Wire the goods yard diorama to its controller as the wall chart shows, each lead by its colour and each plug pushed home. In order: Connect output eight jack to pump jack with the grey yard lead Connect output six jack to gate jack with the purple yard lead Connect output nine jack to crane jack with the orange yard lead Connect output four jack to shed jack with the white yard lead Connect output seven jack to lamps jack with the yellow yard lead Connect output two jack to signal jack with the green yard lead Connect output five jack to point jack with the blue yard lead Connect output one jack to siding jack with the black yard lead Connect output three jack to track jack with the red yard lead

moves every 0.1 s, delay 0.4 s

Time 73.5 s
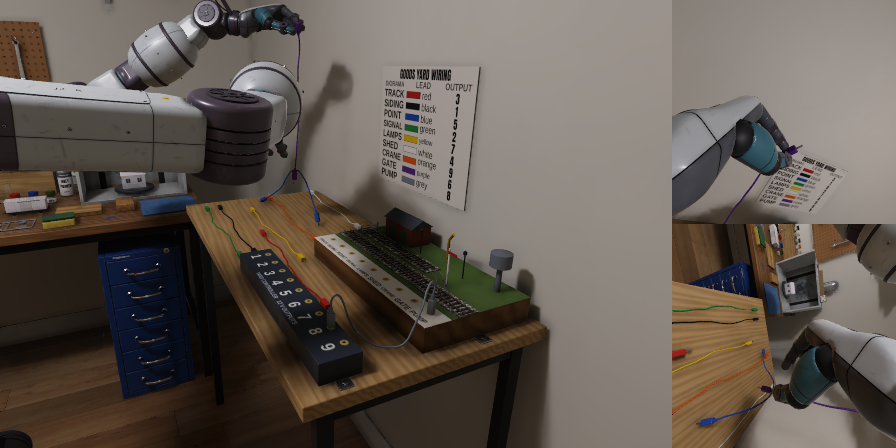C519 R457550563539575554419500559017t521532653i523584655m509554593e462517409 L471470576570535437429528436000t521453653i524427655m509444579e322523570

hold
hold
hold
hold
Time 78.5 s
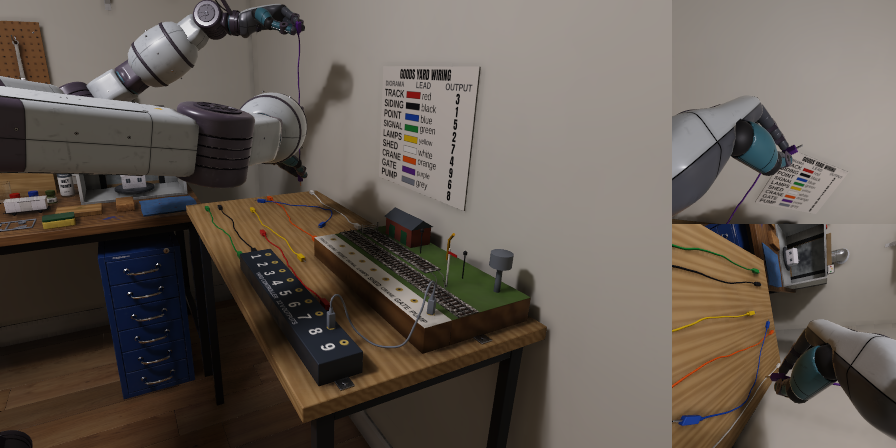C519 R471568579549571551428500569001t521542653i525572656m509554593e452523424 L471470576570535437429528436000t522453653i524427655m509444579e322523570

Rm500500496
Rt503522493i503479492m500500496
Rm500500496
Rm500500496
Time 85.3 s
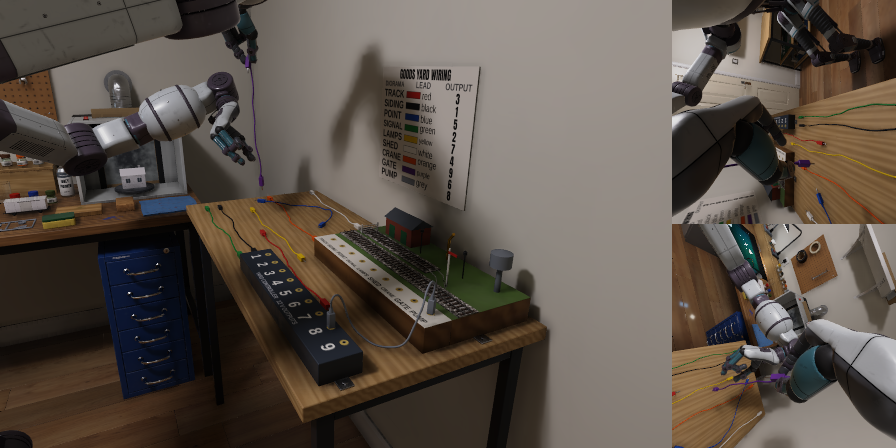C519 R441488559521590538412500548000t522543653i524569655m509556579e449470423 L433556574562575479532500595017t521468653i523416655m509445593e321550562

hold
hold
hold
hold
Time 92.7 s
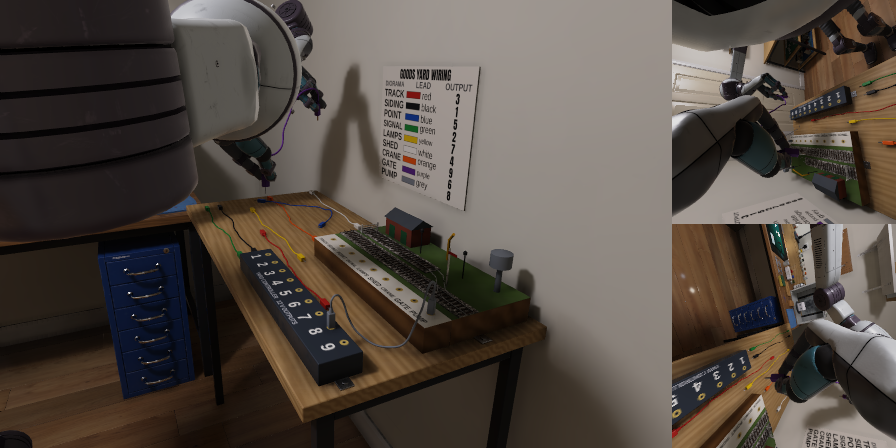C519 R466543457537580547422500562000t522543653i524569655m509556579e463501304 L490513527558578475543496590000t520454653i526429655m509444579e382521546

R513514477501502499500 L524490449500502501500
R512515480501502499500 L524490449500502501500
R511518484502504499500 L523497449498502501500
R511518489502506498500 L524502451497502500500
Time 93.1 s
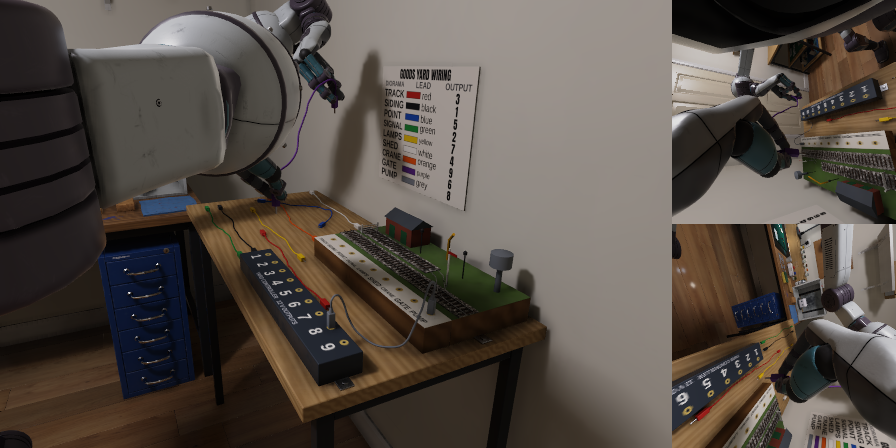C519 R472548444539579547423500564000t522543653i524569655m509556579e456504292 L501507506556578473546498589000t520454653i526429655m509444579e394517536

R508518493502508499500 L522515455496501499500e516508478
R507517496503510500500 L519529460496500499500
R506516498503510500500 L515541467495499499500
R504514499502509499500e497500496 L513545470495499498500
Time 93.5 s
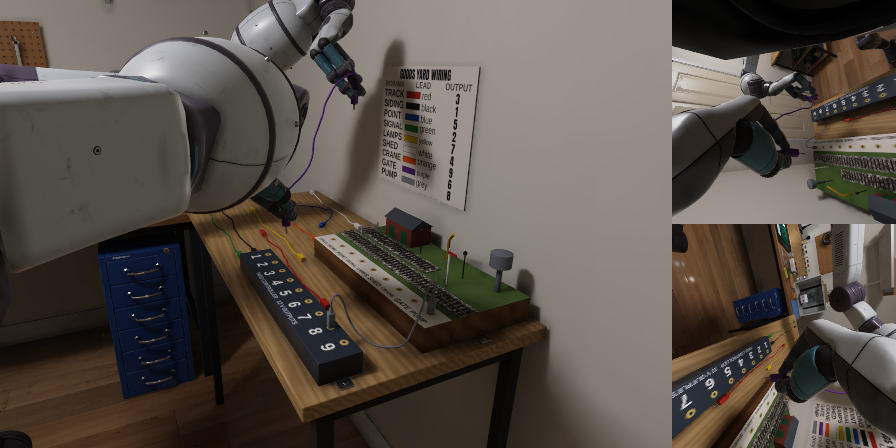C519 R478555436543577547427499568000t522543653i524569655m509556579e452508285 L511504484554579470549500587000t520454653i526429655m509444579e405514524

R503514498502509500500e497499496 L512549474496499498500
R503512498503508500500 L511551475496500499500
R504511498502508500500 L510551477496500499500
R503511498502508500500 L510551477496499499500e498531488
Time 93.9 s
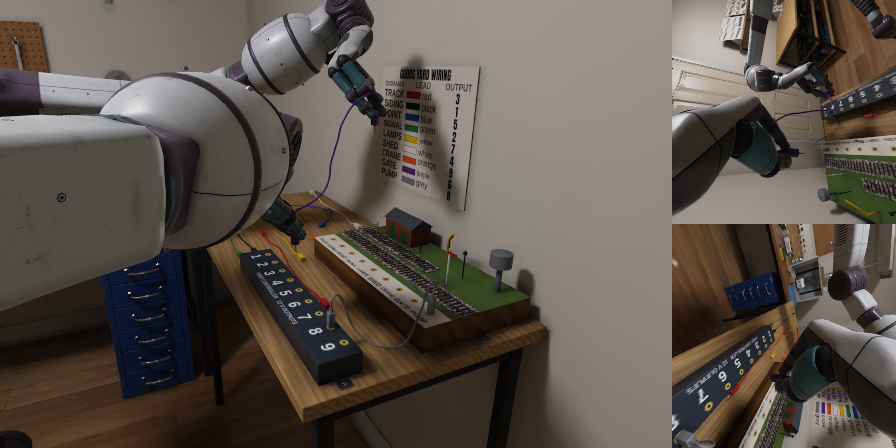C519 R481562435549575544436497577000t522543653i524569655m509556579e450509283 L519517467554577465549505587000t520454653i526429655m509444579e409524517

R502511500502508499500 L510551478496499499500e498528487
R502512500502508499500 L509552479496499499500e498528485
R502512500502508500500 L509552478496500499500e499527482
R502513500503509500500 L510551476496500499500e500525480
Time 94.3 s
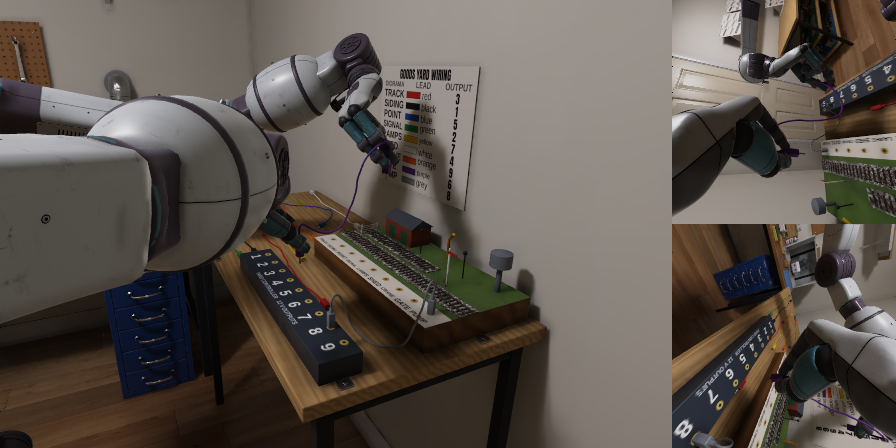C519 R483567434554574540446494584000t522543653i524569655m509556579e449510282 L524539456555574461549509587000t520454653i526429655m509444579e409538511

R503513500503511500500 L511545475496499499500
R503514501503511500500 L512537475497499499500
R502513501503510499500 L510529478
R502511501502507499500 L509522481
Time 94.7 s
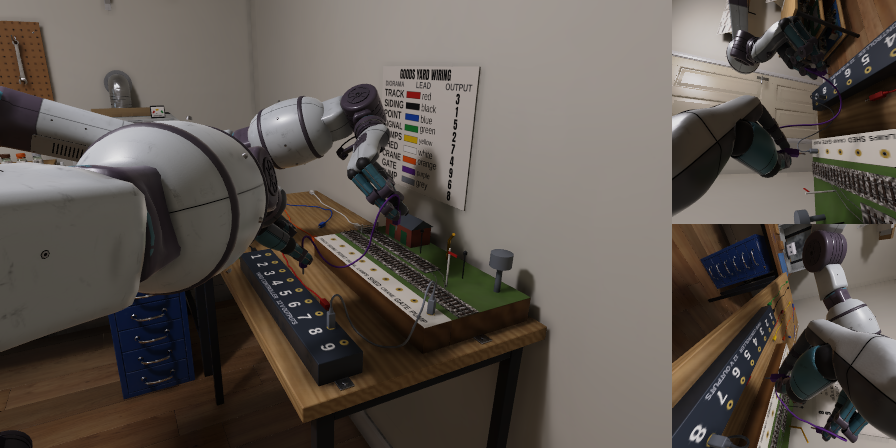C519 R484573434559573535457491590000t522543653i524569655m509556579e448515281 L529561447556571457549514586000t520454653i526429655m509444579e408549503

R501509502501504499500 L507516484
R501508502 L505512488
L503507493
hold
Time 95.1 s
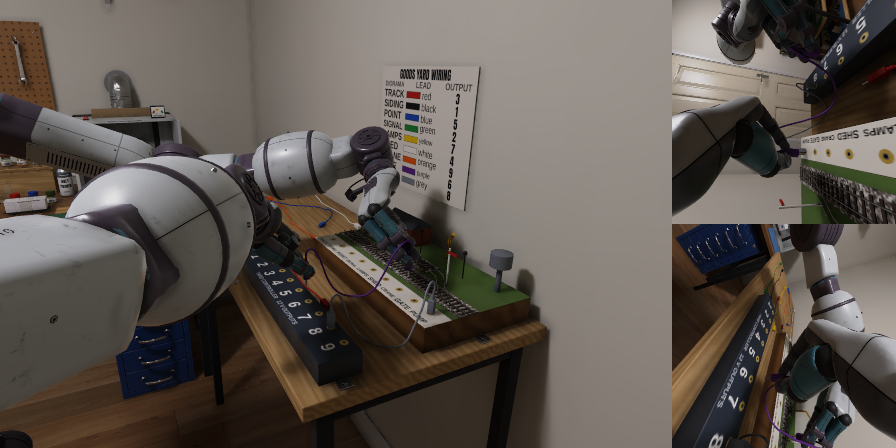C519 R485578434563572529471488595000t522543653i524569655m509556579e447523282 L534576437557569455548517586000t520454653i526429655m509444579e411553494

R500500500
hold
hold
hold
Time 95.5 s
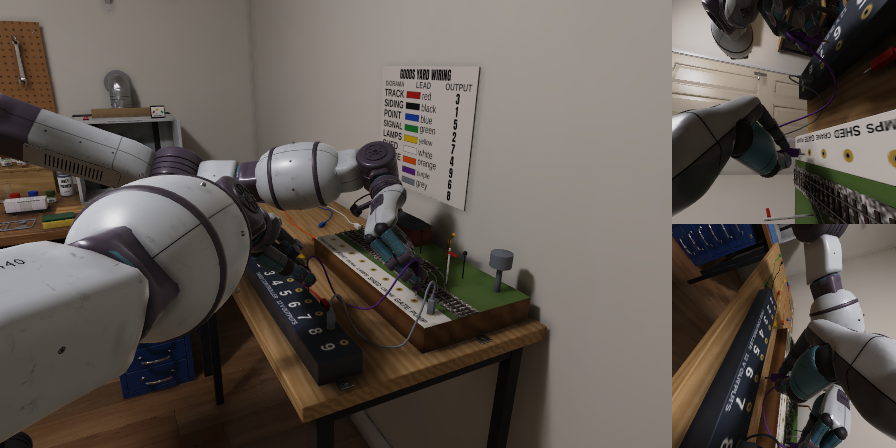C519 R486581434564571528473487595000t522543653i524569655m509556579e447525283 L536580432557569455548516586000t520454653i526429655m509444579e412554491

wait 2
R500505500 L499500501496500503500
R500510499 L499502502493500505500
R500510499 L500504501e502497498
R500506500 L500504499498500501500e501496503
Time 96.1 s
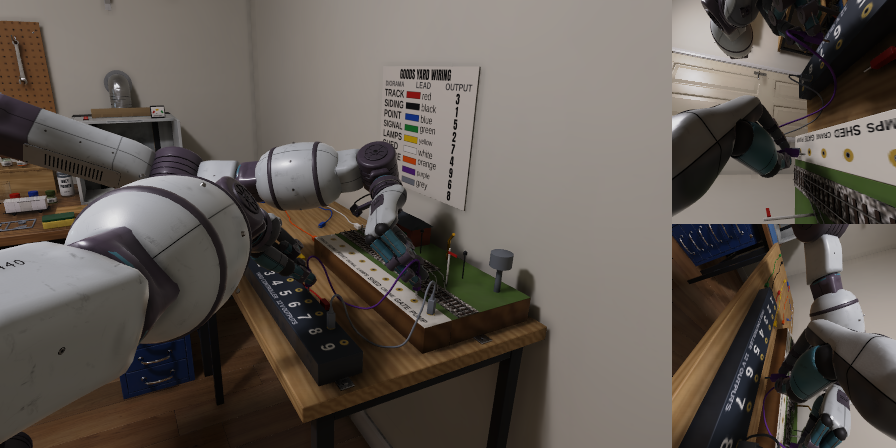C519 R486581434564571528473487595000t522543653i524569655m509556579e447525283 L536580432557569455548516586000t520454653i526429655m509444579e412554491

R500504500 L500504500e500496504
R499506500 L499507500e500499503
R500506500 L500505500
R500505500 L500505501
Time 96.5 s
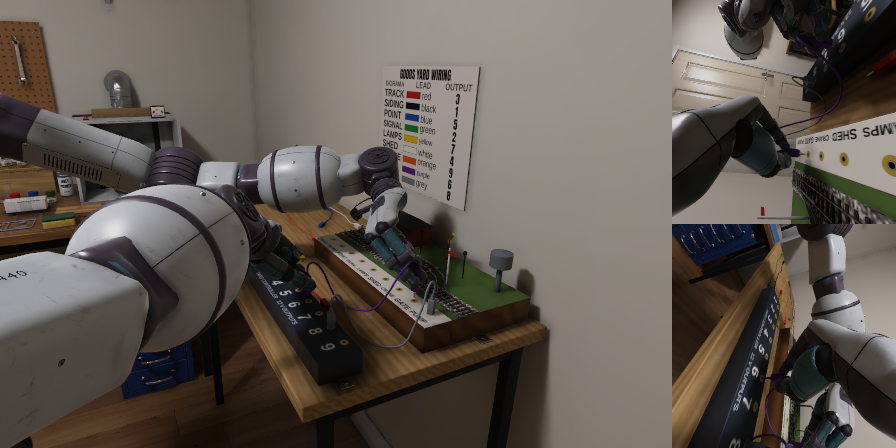C519 R486584434564571528473487595000t522543653i524569655m509556579e447527283 L535581432554568451547524585000t520454653i526429655m509444579e412553490

hold
hold
hold
L501502500
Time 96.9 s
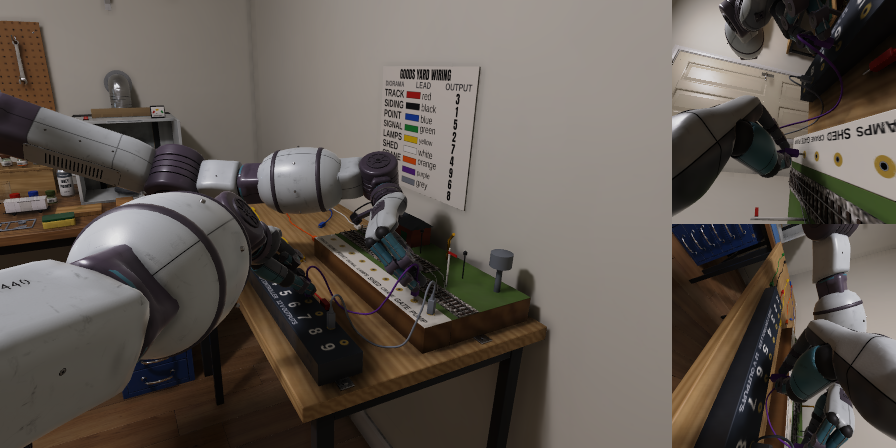C519 R485586434564571528473487595000t522544653i524569655m509556579e447528283 L535583432554568451547524585000t519454653i526429655m509444579e412552491

R501502499
hold
hold
R501502500t505520493i504478491
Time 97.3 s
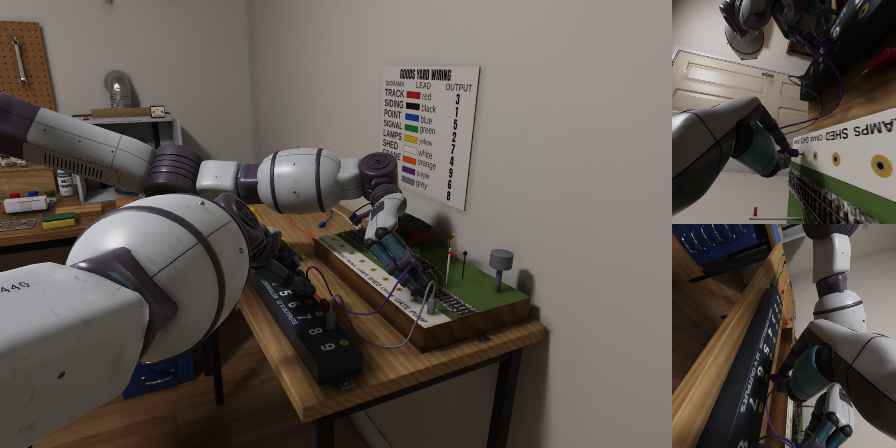C519 R485586434564571528473487595000t521544653i524569655m509556579e447528283 L535583432554568450547524585000t519454652i526429655m509444579e412553491

Rt506524491i505474488 Lt505476490i503525489
Rt506530488i506469485 L501502501500500501500t506470487i504531485
R501502499500500501500t506531487i506468484 Lt506469487i504532485
hold
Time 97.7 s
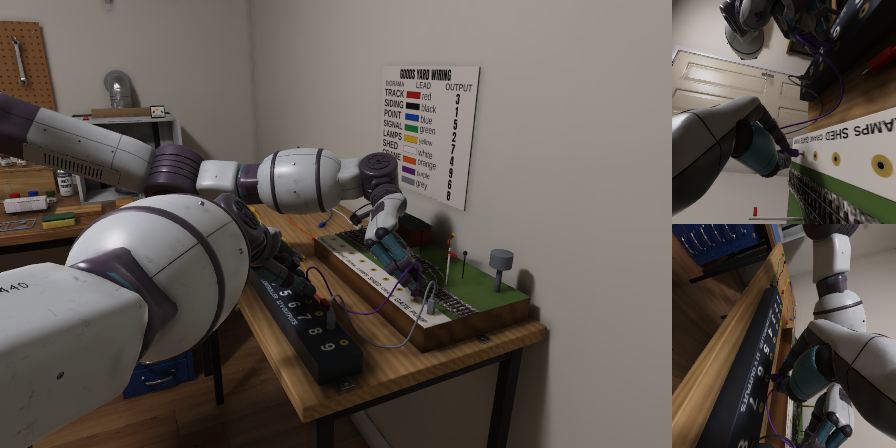C519 R485586434564571528472487595000t521544653i524569655m509556579e447528283 L535583432554568450547524585000t519454652i526429655m509444579e412553491

Ri506468484 L501502500
R501503499500500500500 L501503500
R501504499
R502506499 L501505501
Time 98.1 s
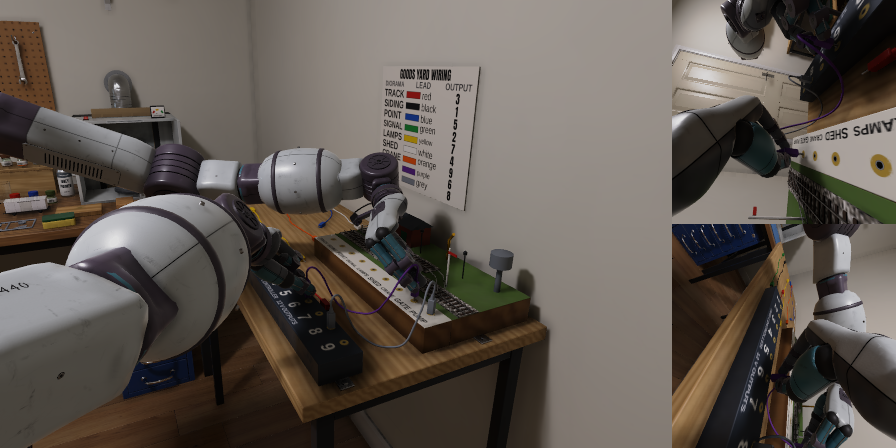C519 R485586434564571529472487595000t521544653i525569655m509556579e447528283 L535583433554568450547525585000t519453652i526429655m509444579e412552490

R502508499 L502507501
R502508499 L502509501
R502509498 L502509501e502497501
R502510498 L502510502e501495503
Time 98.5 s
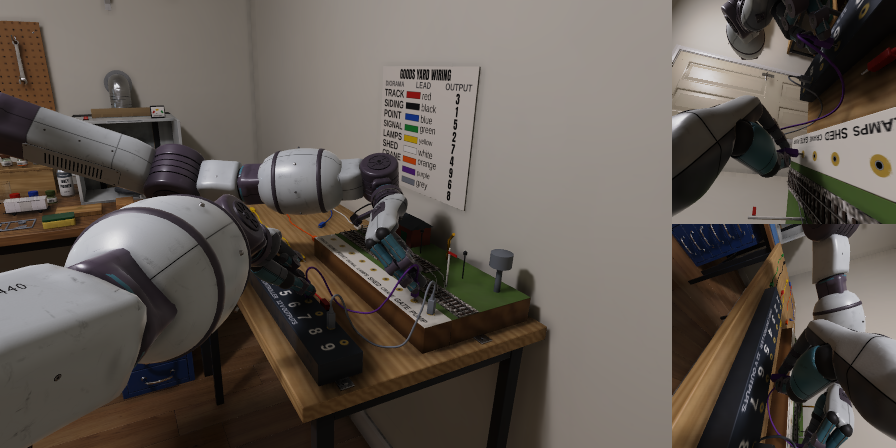C519 R485587434564571529472486595000t521544653i525569655m509556579e446528283 L535584432554568450547525585000t518453652i526429655m509444579e413552490

R503512498 L502511502e501497502
R503513498 L503513502e501500499
R504514498t505531487 L503512502
hold
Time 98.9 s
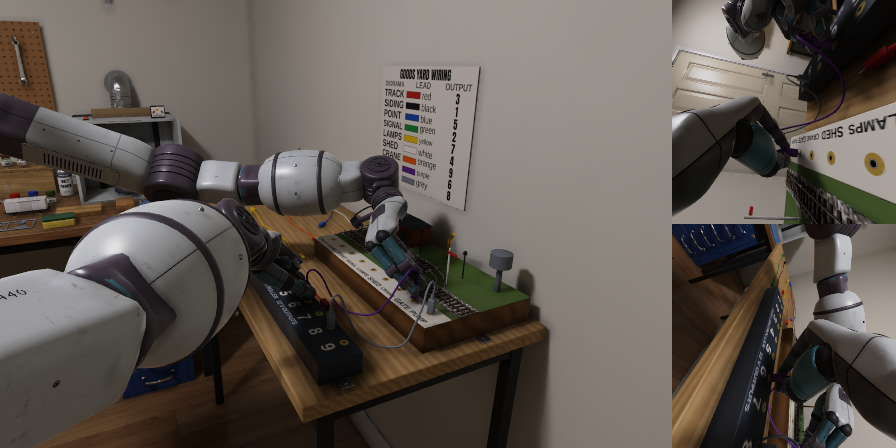C519 R485588434564571529472486595000t521544652i524569655m509556579e446529283 L535585432554568450547525585000t518452652i526428655m509444579e413551490

hold
hold
R502504499 L502503499
R501500500 L501500498
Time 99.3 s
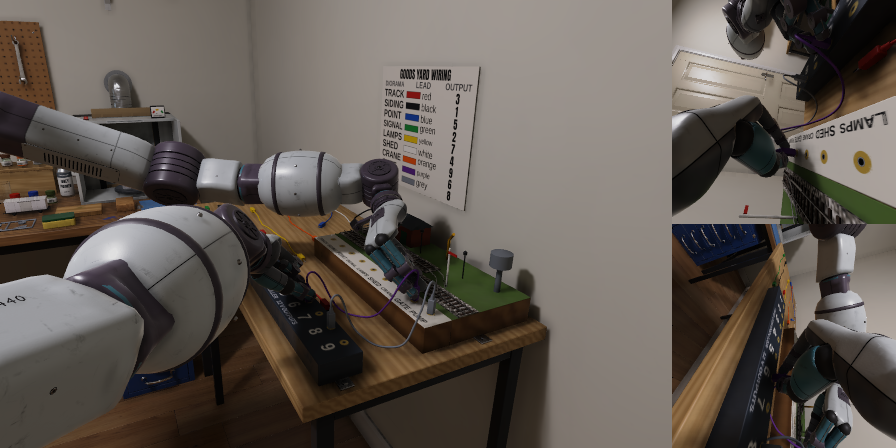C519 R485589434564571530472486595000t519545652i524570655m509556579e446530283 L535587433554568450547525585000t515451651i526428655m509444579e413551491

R501498501 L501498499
R500497500 L501497499
R500497500
R500498500 L500498499
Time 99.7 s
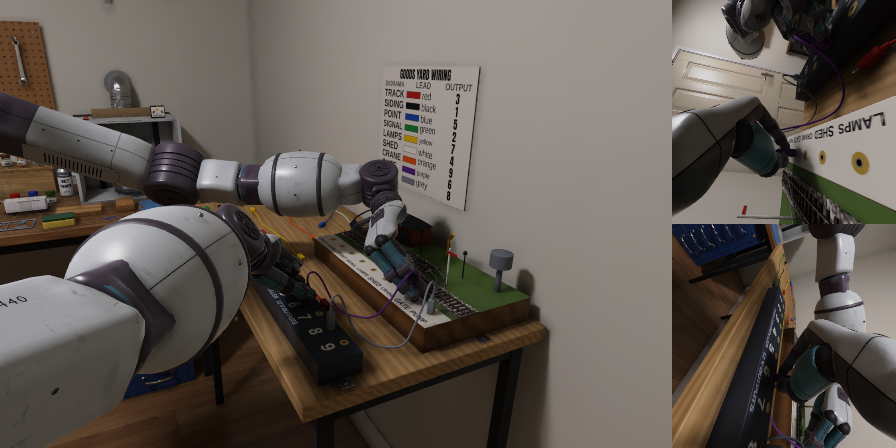C519 R485589434564571529472486595000t519545652i524569655m509556579e446530283 L535587433554568450547525585000t515452651i526429655m509444579e412552491

R500501499 L500501499
R500504499t503524491i504475489 L500504499
R500505499t501508498i501491497 L500505499t508480493i502524490m500501503
Rt500499500i499500500 Lt507499499i499505497m500502509
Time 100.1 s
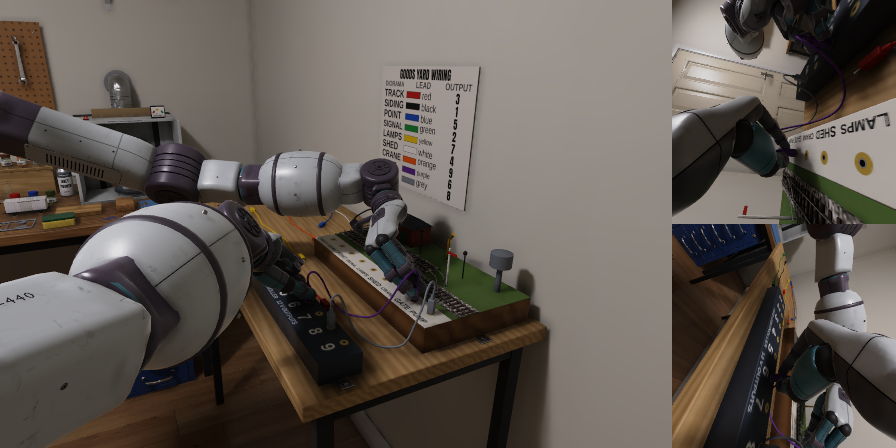C519 R486589434564572529472486595000t520544652i525569655m509556579e446529283 L535587433553568450547525585000t516452652i526429655m509444579e412552491

Rt500499500i498501500 Lt507512502i498491500m500501508
Rt501499500i499500500 Lt508513502i499489500m499501510
Rt501499500i500500499 Lt506512502i498488501
Rt501497500i499502499 Lt502507500i499494500m500501504
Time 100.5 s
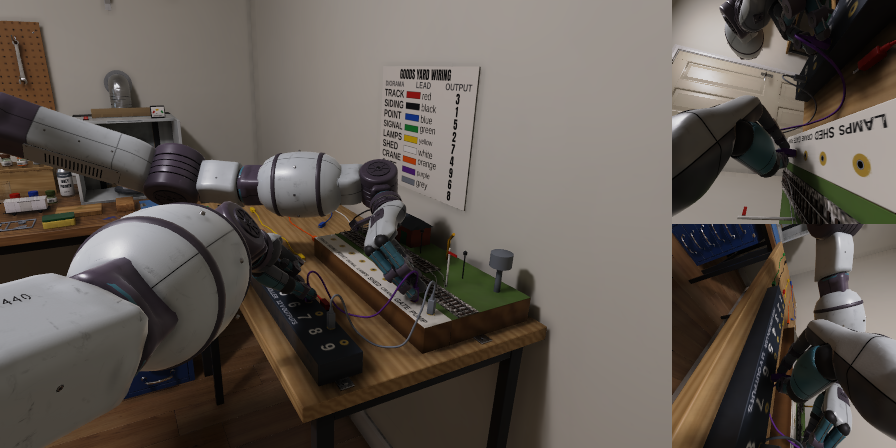C519 R485589434564571529472486595000t519544653i525571655m509556579e446530283 L535587433554568450547525585000t514453652i524429655m509445582e412552491

Rt501493500i499508499m500498503 Li500499500m500500502
Rt502491500i499511499m500499504 Lt502504500i500501500
Rt501494501i499508500m500499510
Rt501498501m500501507 Lt502503501
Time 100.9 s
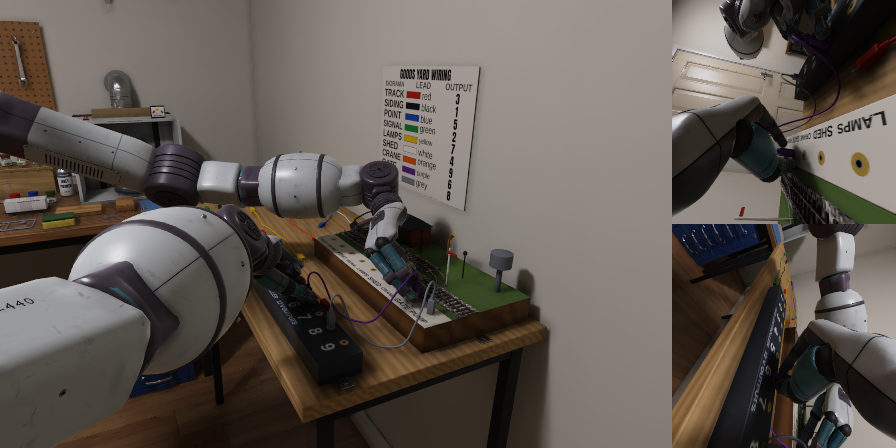C519 R486590434564571529472486595002t520542653i524573655m509556579e446530283 L535588432554568450547525585012t521464653i523417655m508446592e412552491

Ri500500501m500500504
Rm500500503
Ri500499500m500500503 Lt502503501
hold
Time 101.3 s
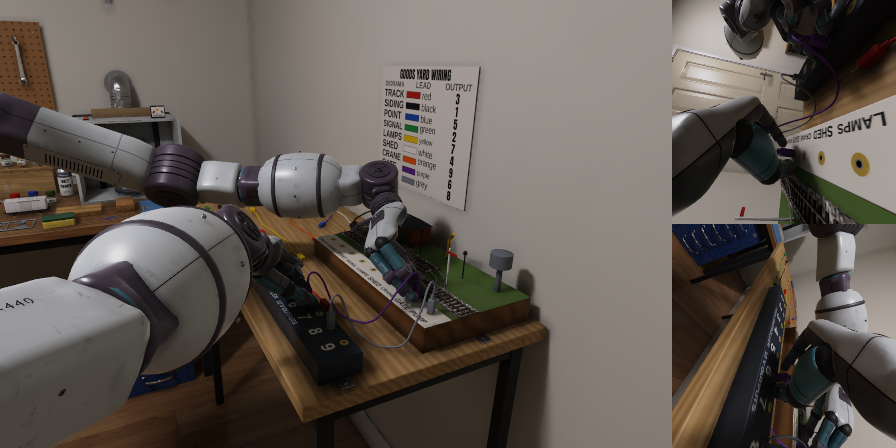C519 R486590434564571529472486595014t521534653i523582655m509555587e446530283 L535588432554568450547525585013t521465653i523418655m508446593e412552491

Rm500500503
hold
R499500500t500499500i500501500 L499501502t501501501i500502500
R497499499t500497500i499503500 L492499507t501499500
R494498498 L483496514t501489498i501511498m500500498
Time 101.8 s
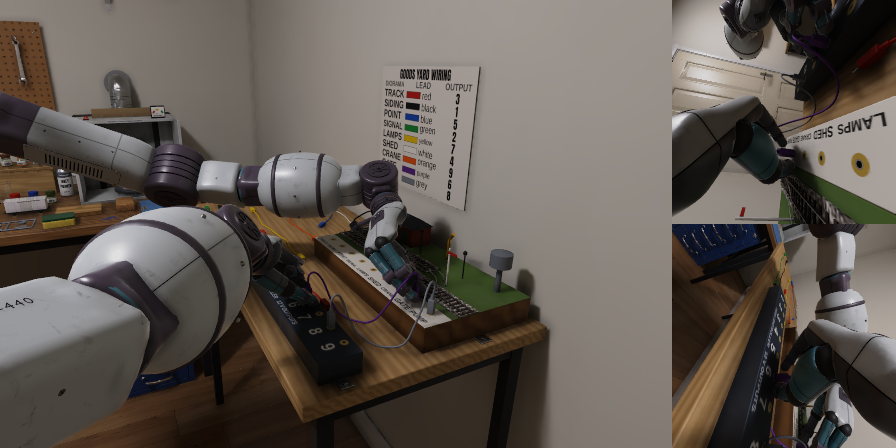C519 R485590434564571529472486595013t521534654i523582655m509555591e446530283 L535588432554568450547525585013t521465653i523418655m508446593e412552491

R490497496 L475492523t502480494i503519494m500501496
R488496495 L472489528499500501500t502480494i503518494e474511538
R488496495 L475490530500494503500t500507502i499492502m500499502
R490497496e497496495 L481492528500488505500m500500503
R491497496e497496496 L486492527500485507500
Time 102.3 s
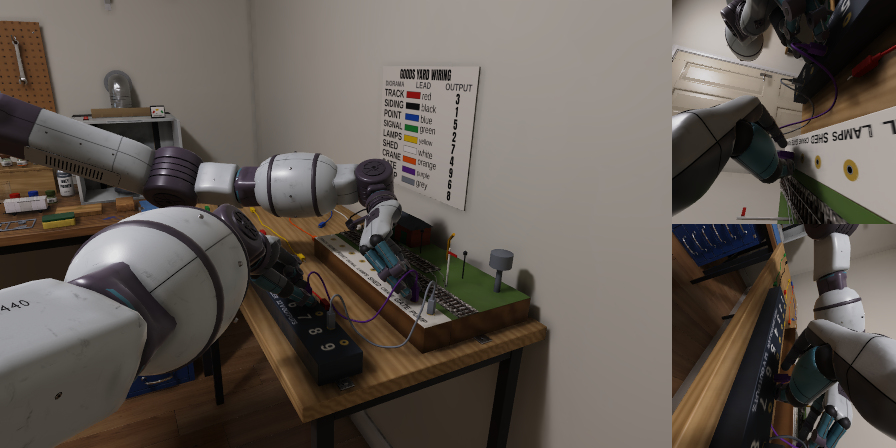C519 R484589433564571529472486595017t521532654i523584655m509555592e445530282 L530587436554568451546524585005t522461652i524425654m508446592e406557500

R492497496e497497496 L488493527500484507500t499505501m500500501
R491497497 L489493527501483507500
R491496498 L489494527501482507500
R492495499 L489492527501482507500
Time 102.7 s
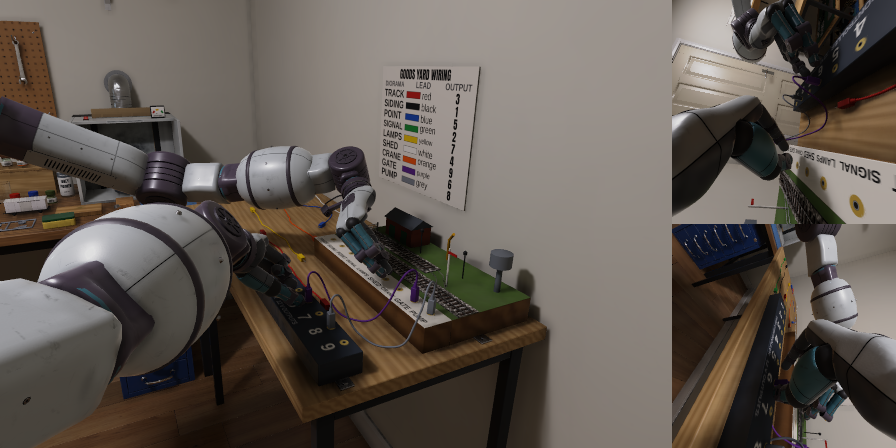C519 R479588431564571529472486595017t521532654i523584655m509555592e443529279 L521582449556571458534526590006t522461653i524423654m508446592e394560516

R492494500 L488494526501483507500
R493493501 L488494526501483507500
R494493501 L487495526501482507500e479488526
R494493501 L487494526501482507500e480486526
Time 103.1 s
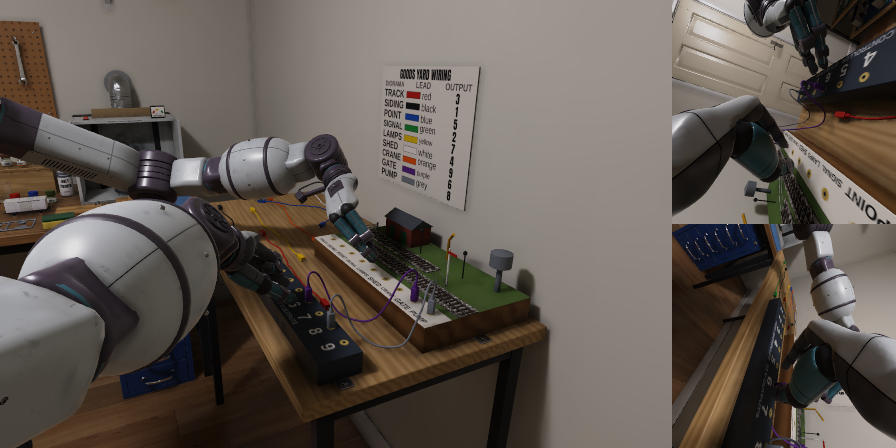C519 R475586430564571529472486595018t521532654i523584655m509555592e442528278 L516580461557578475507527596009t521463653i524421655m508446593e383560528

R494492502499499500500 L487493525501482507500e482486523
R495492503498498500500 L487494525501482507500e483488519
R496491504498498500500 L487494526501483507500e484487517
R496492504499498500500 L487494526501483507500
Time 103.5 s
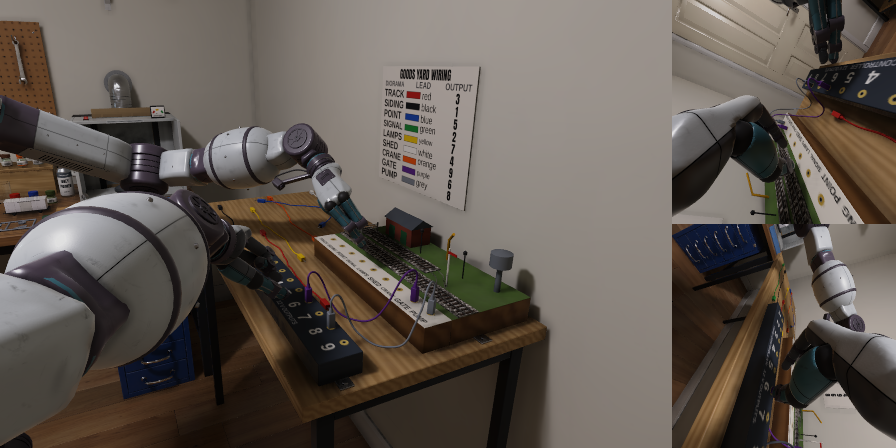C519 R472583430564571529472486595018t521532654i523584655m509555592e442527278 L510577473553584491478524595009t521463653i524421655m508446593e374555539

R496492505499498500500 L487495525501482507500
R497492505498498500500 L487495525501482508500
R497492505498498500500 L488495526501482508500
R497492505499498500500 L488494527499482506500
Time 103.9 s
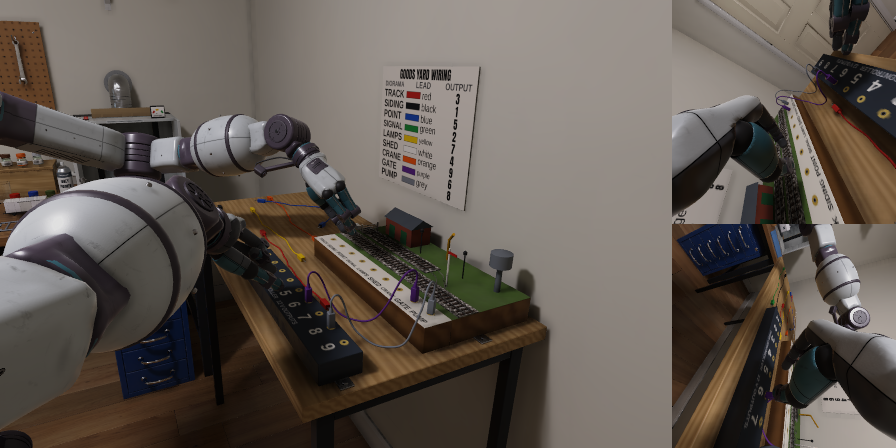C519 R470580431563572529470489595018t521532654i523584655m509555592e444525279 L504575484544589504452519586009t521463653i524421655m508446593e367550546

R497492505499498500500 L487494527496482504500
R498491505498498500500 L487495528494482503500
R498491505 L488496528494482503500
R499492506499499500500 L489498529494482503500e484497509
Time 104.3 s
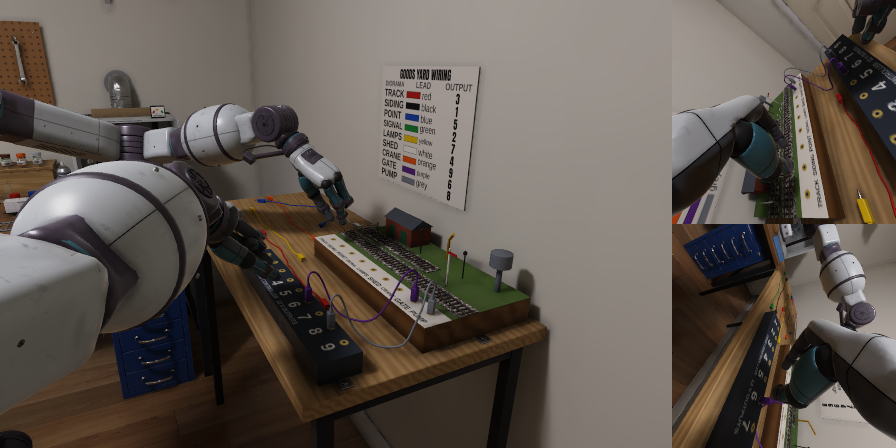C519 R469576434563572529467491594018t521532654i523584655m509555592e446524281 L498573496532594515430513570009t521463653i524421655m508446593e362547551

R499492506499498500500 L489500529494483504500
R499492505498498500500 L491500530494483503500
R498492505498498500500 L491501530494482503500
R498491506498498500500 L492503530494482504500
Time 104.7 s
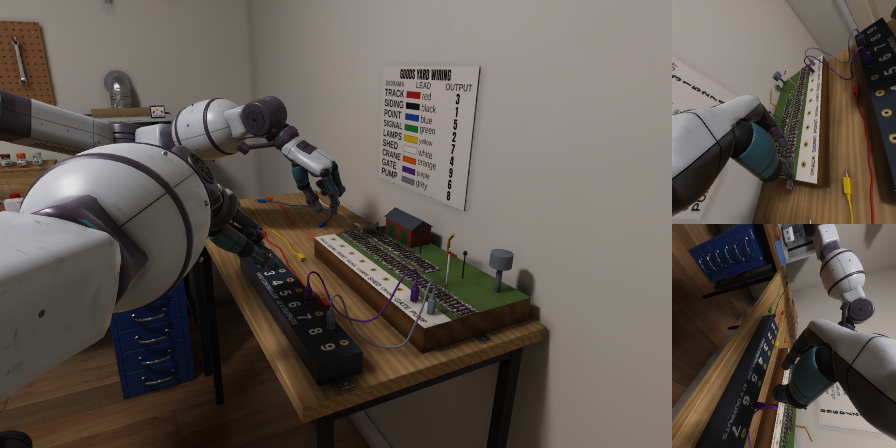C519 R468573436562573529465492593018t521532654i523584655m509555592e448522283 L492571508523596514413514547009t521463653i524421655m508446593e355546555

R498492506499498500500 L493505530494482504500
R499492506499498500500e506492506 L495506531494482503500
R499492505499498500500 L495507530494482503500
R498491505498498500500 L495508530495482503500
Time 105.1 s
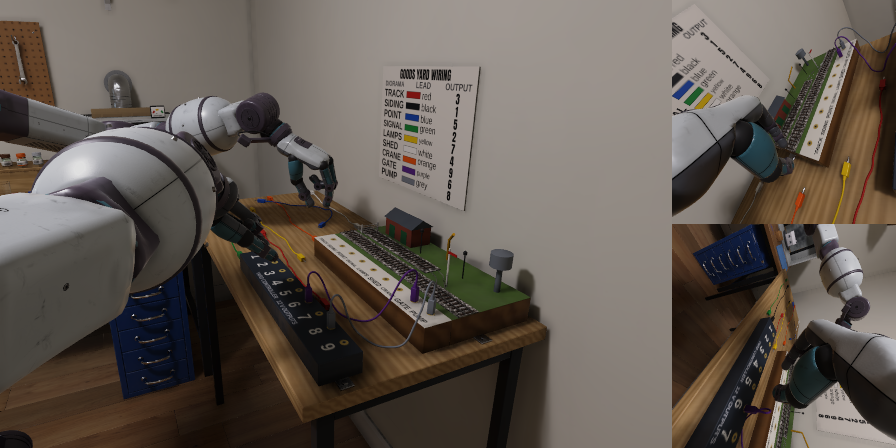C519 R467569438561573529462495592018t521532654i523584655m509555592e451520286 L488571520516598510403513522009t521463653i524421655m508446593e349546557

R498492505 L496511529495482503500e495500502
R498492506499499500500 L496516526494482503500
R498492506498498500500 L497519522494482503500
R498492506498498500500 L498524514495483504500
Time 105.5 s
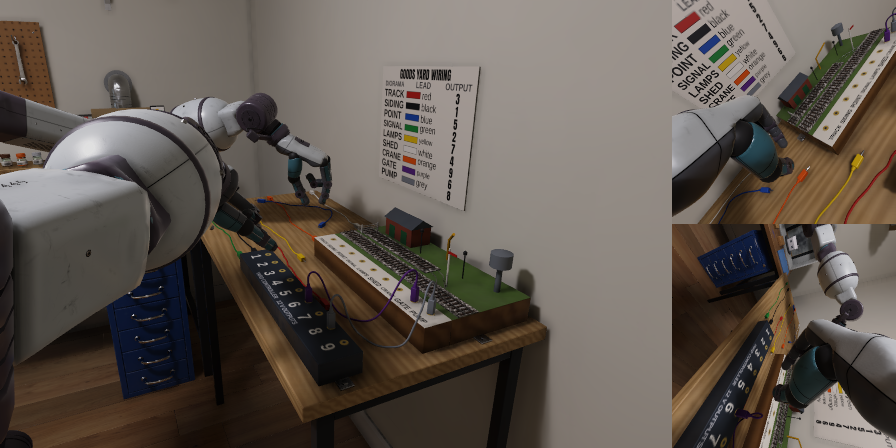C519 R466566440561574530459497591018t521532654i523584655m509555592e453518288 L485574533509600503401509494009t521463653i524421655m508446593e346547558

R499493505499498500500 L499524506495485503500
R500496502 L500517501497491502500
hold
hold
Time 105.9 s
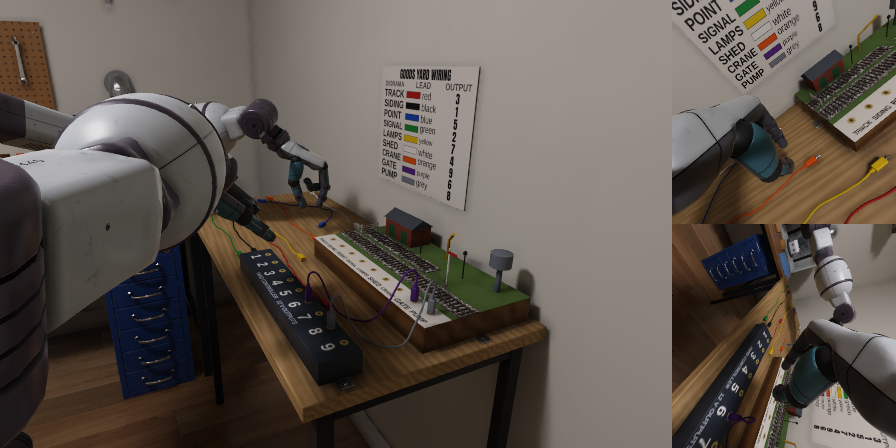C519 R465562443560574529457499590018t521532654i523584655m509555592e455516292 L483581543505600495405503468009t521463653i524421655m508446593e345549557

L500499499501500500500
L500500500
hold
L500502499
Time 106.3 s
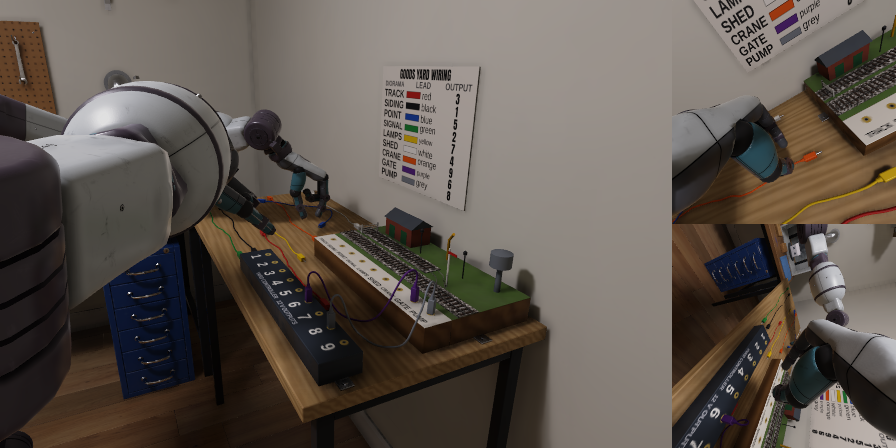C519 R465560444560575530456499590018t521532654i523584655m509555592e456515292 L483586544503600492410499457009t521463653i524421655m508446593e345552556

L502509493
L504518488500501499500
L505521487500502499500
L504520490
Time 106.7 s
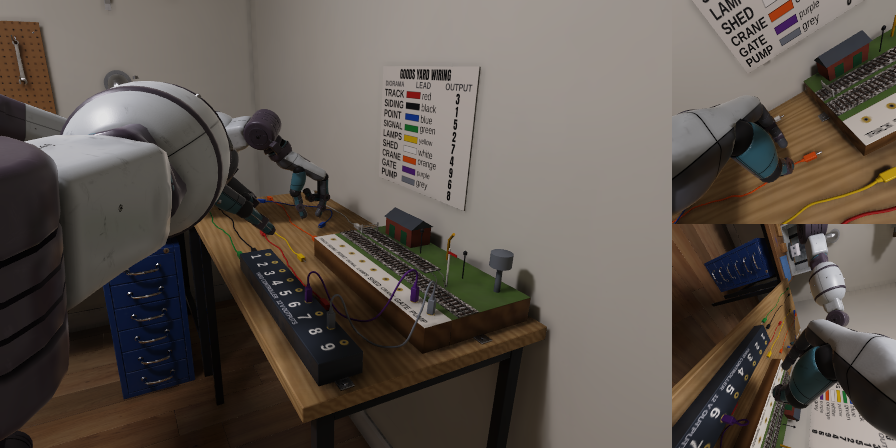C519 R465560444560574530456499590018t521532654i523584655m509555592e456515292 L483586544503600492410499457009t521463653i524421655m508446593e345552556

L503517493
L501515496e499503498
L500512499
L500510501
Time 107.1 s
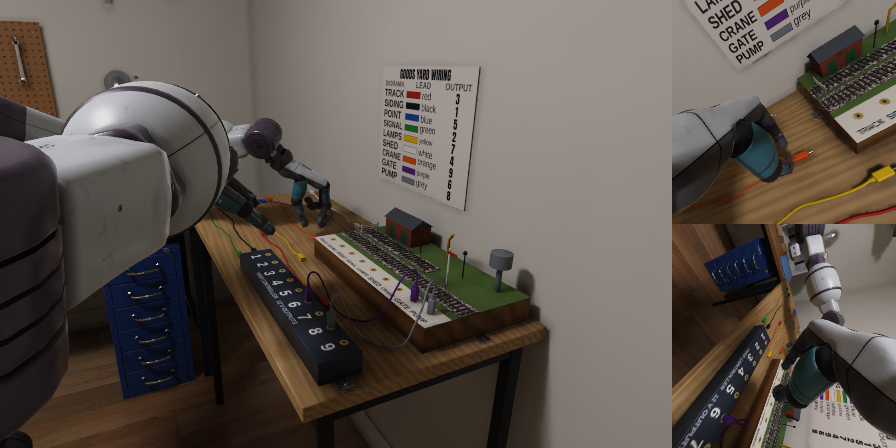C519 R465560444560575530456499590018t521532654i523584655m509555592e456515292 L484593539504600492409500459009t521463653i524421655m508446593e346556554

L500509500
L500506500
L499505500
hold
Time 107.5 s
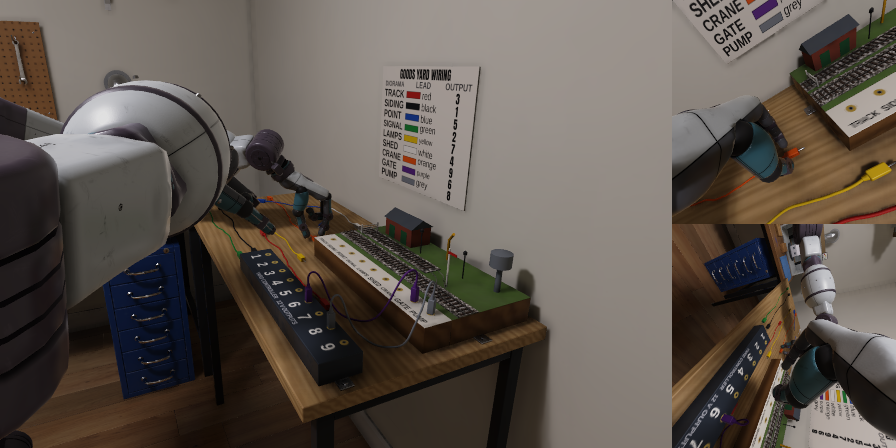C519 R465560444560574530456499590018t521532654i523584655m509555592e456515292 L485599538504600492409500459009t521463653i524421655m508446593e346557553

Lt500497500i500502500
Lt500495500i500504500
hold
Lt500495500i500505500
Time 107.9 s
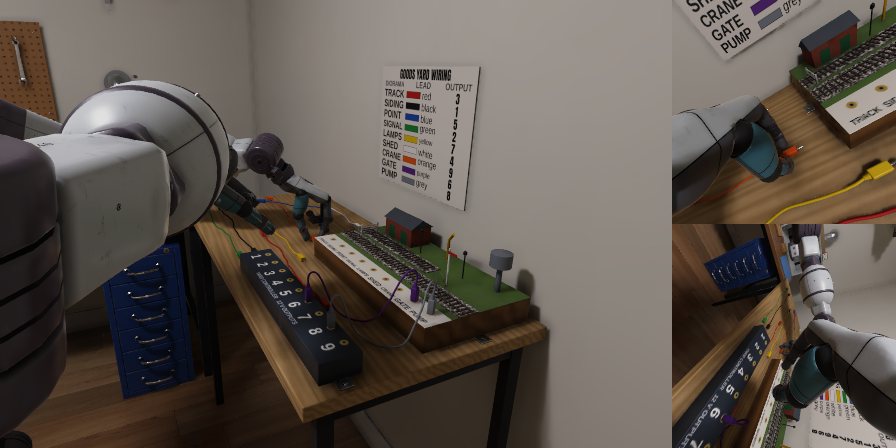C519 R465560444560574530456499590018t521532654i523584655m509555592e456515292 L485600538504600492409501459009t521463653i524421655m508446593e346558553

Lt500496500i501506500
L499505500t500496500i501506500
Lt500496500i501508499
Lt500496500i501509499
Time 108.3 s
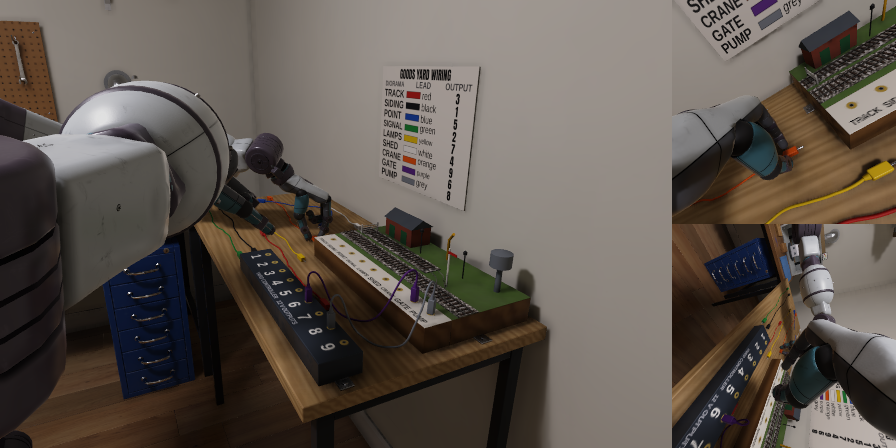C519 R465560444560574530456499590018t521532654i523584655m509555592e456515292 L485600538505600492409501459003t521458653i523423655m508446593e346558553

Lt500500499i501505499
Lt501495498i502509497m500500499
Lt501489496i502514495m500500496
Lt502486495i503516494
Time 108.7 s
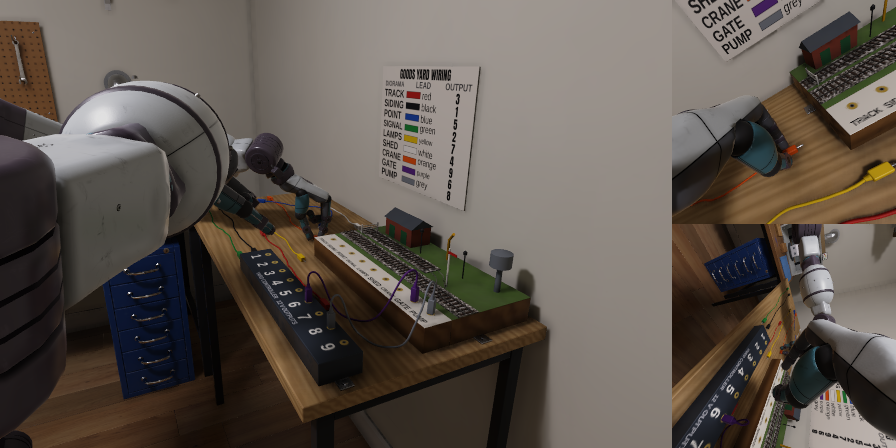C519 R465560444560574530456499590018t521532654i523584655m509555592e456515292 L485600538505600492409501459000t521455654i524425656m508446593e346558553

Li502515495m500500496
Lm500500496
Lt502487496m500500496
Lm500500496
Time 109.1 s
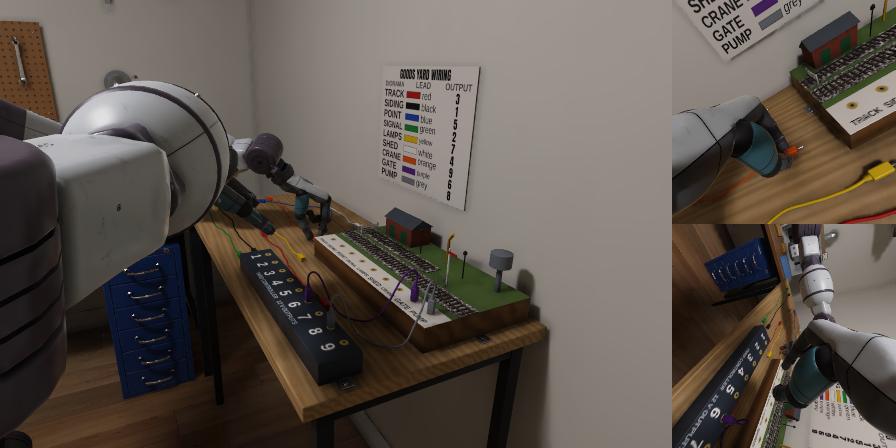C519 R465560444560574530456499590018t521532654i523584655m509555592e456515292 L485600538505600492409501459000t521454653i524427655m509446590e346558553

hold
L499501500m500500496
L499495500
L500486500m500500496
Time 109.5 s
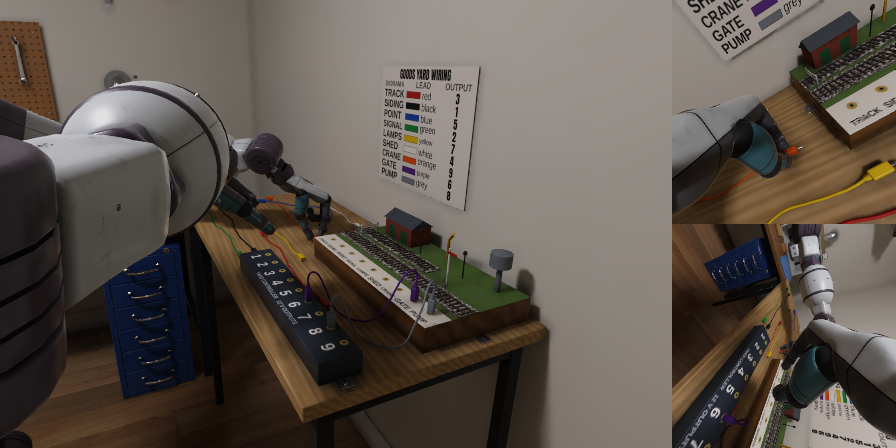C519 R465560444560574530456499590018t521532654i523584655m509555592e456515292 L485600538505600492409501459000t521454652i524427655m509446585e346558553

L501477500
L502471497498500499500m500499498
L504466492495500496500
L508461487492499492500e499494504
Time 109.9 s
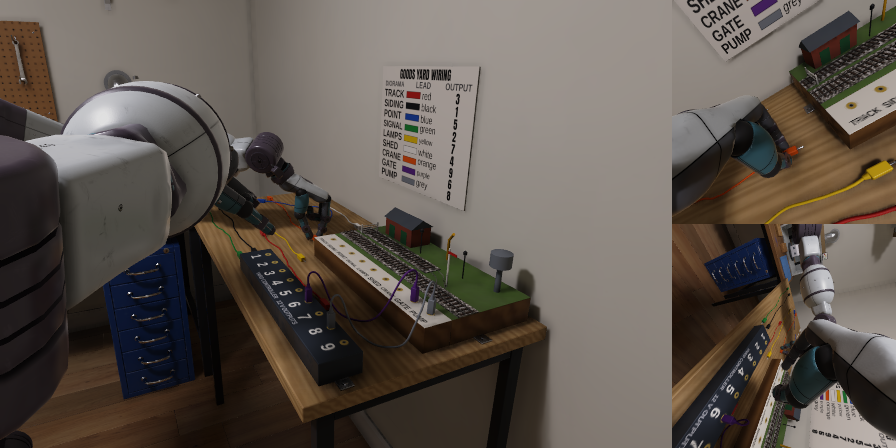C519 R465560444560575530456499590018t521532654i523584655m509555592e456515292 L485598538504600492409500459000t521454652i524428655m509446581e346557553

L510457483489499490500e499496503
L512455480488499489500e500499500
L513454478488498488500e502501498
L513456477488498488500
